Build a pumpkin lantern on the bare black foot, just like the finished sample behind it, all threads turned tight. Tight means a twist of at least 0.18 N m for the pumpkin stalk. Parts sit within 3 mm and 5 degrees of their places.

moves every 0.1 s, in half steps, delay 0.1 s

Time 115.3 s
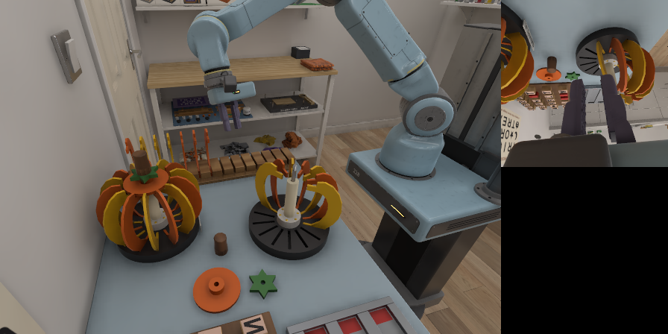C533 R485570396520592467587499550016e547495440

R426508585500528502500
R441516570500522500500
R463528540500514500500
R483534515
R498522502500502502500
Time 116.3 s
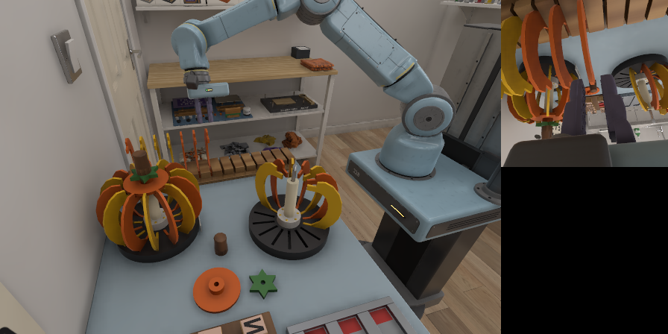C533 R467576417511592463596500527016e540505447

R502546500e491516509
R508536501
R506520500
hold
R500500500
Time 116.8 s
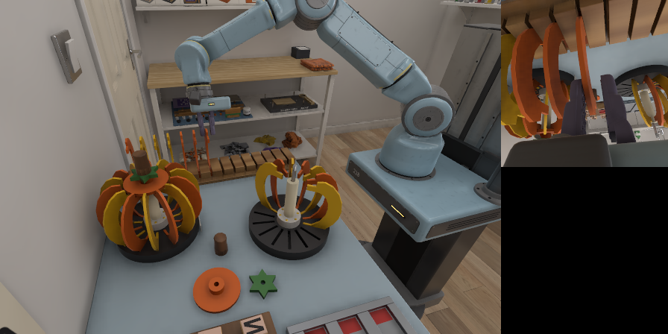C533 R468585417511592463596500527016e538509449

R500500500500500500484
hold
hold
hold
hold
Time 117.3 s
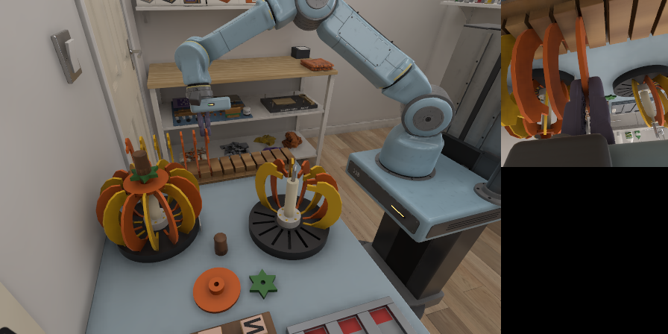C533 R468585417511592463596500527004e538509449

hold
hold
hold
R506500502
R516500505
R529500510
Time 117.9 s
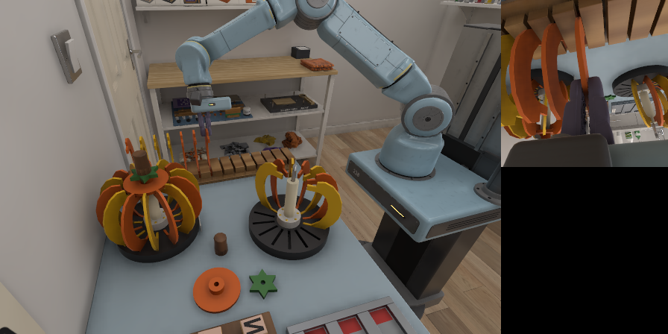C533 R469585417510592462596501527004e538508449

R543500513
R549500515
R549498515
R547498515
R545498513
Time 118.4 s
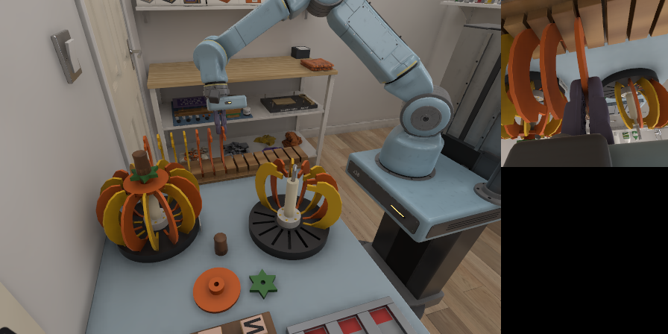C533 R481585421510592462596501527004e547499453

R535500510
R522500505
R510500503
hold
hold
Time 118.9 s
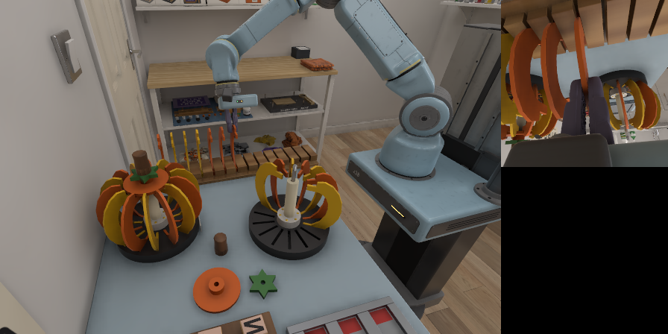C533 R487585422510592462596501527004e551497454

hold
hold
R500492500
R500484500
R500470500e508492501
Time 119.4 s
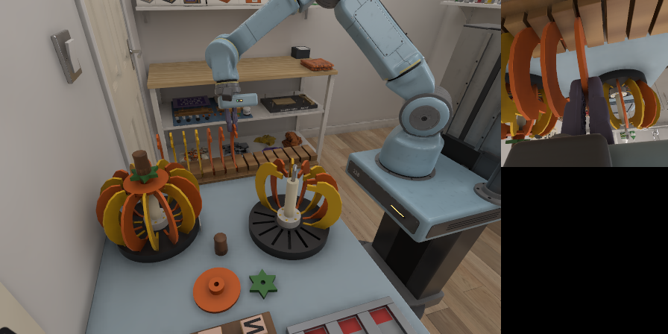C533 R487584422510592463596500527004e551496454

R500454498500498500500e514486499
R503430486500490500500e519478487
R510414465500476500500
R521420431500452500500
R528438404500430498500
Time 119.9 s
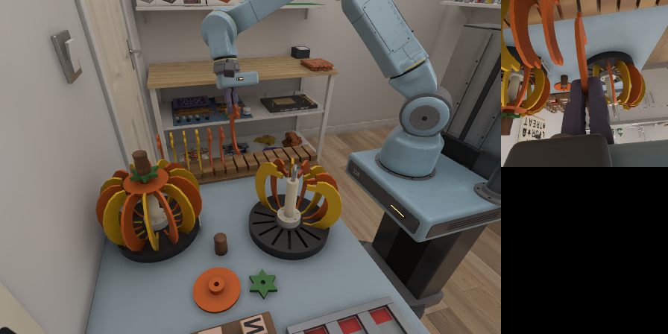C533 R489565414517592465589501546004e555491449

R529452388500418498500
R532454382500416500500e470510440
R534454382500416500500e470512434
R532454384500414500500e471514422
R530456386500414500500e472516412
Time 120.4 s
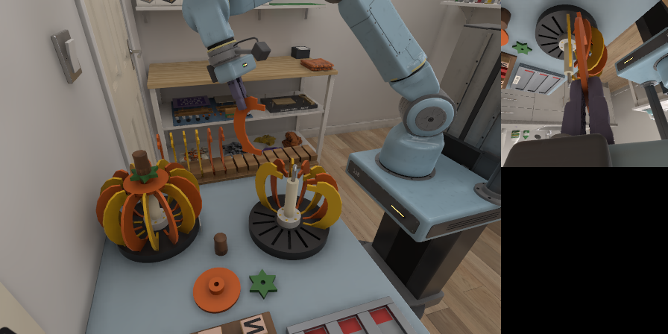C533 R497552383537592488530500595004e547493431

R530456386500416500500e476518404
R529456390500420500500e485518397
R527460396500424500500e495518393
R522482411500434500500e498520408
R516510433500448500500e496520432
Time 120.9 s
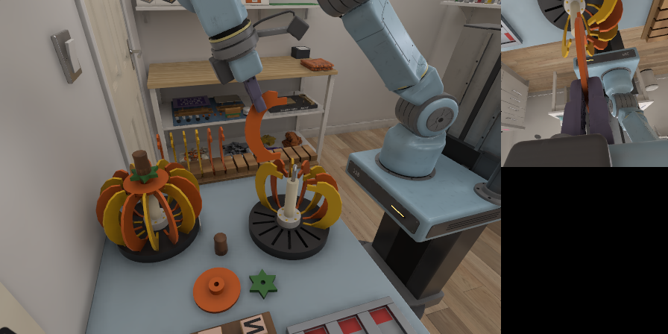C533 R504542357536592514463500593004e544497409

R508530462500470500500e492516467
R503536484500488500500
R500526498500496500500
hold
hold
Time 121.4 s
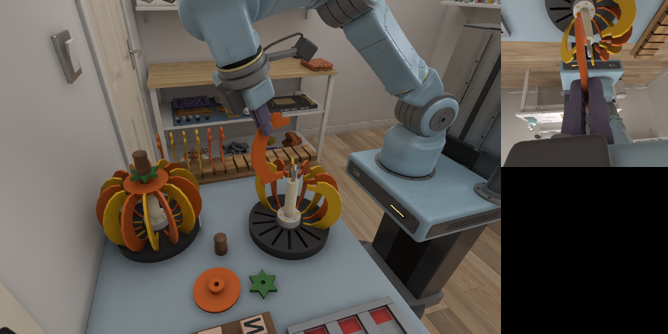C533 R505548349532592522445500584004e542501400

hold
hold
R500500500
R500508500
R498522500
R496548500
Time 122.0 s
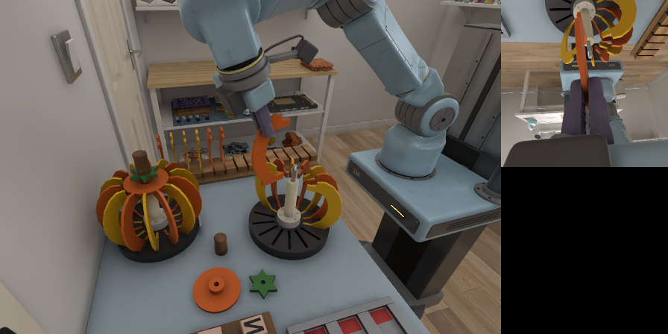C533 R505550349532592521445500584004e542501401

R498580500
R498602500500498500500e467536516
R498608500e463542516
R500596500500500500500e469540510
R500564500e480528507
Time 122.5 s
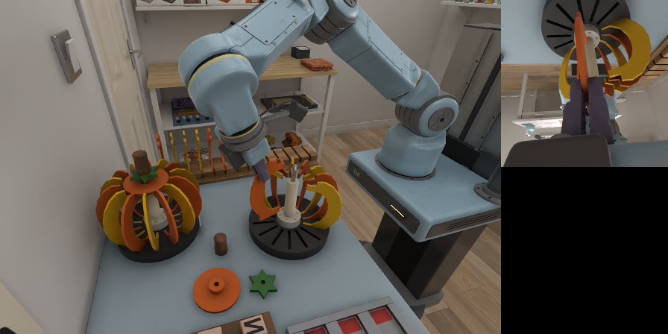C533 R505576349533592522445500583004e534511404

R500536500
hold
R500502500
hold
hold
R500500500
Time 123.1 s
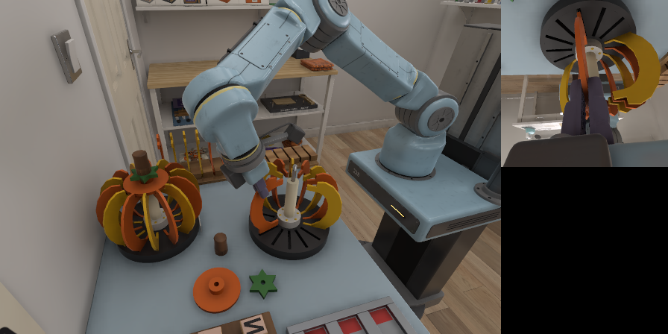C533 R505580349532592522445500583004e532513404

R500504500
R500506500
R500510500
R502512500
R500512500
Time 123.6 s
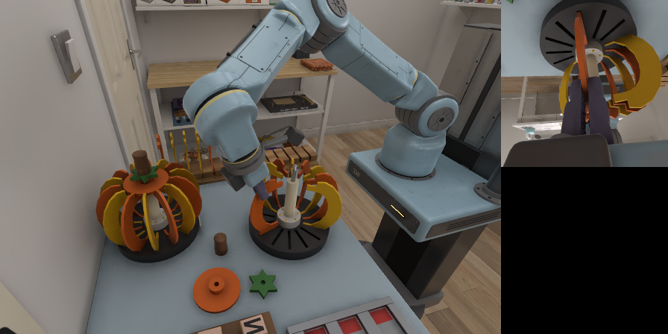C533 R505582349532592522445500583004e532513404

R500510500
R500512500
R500510500
hold
hold
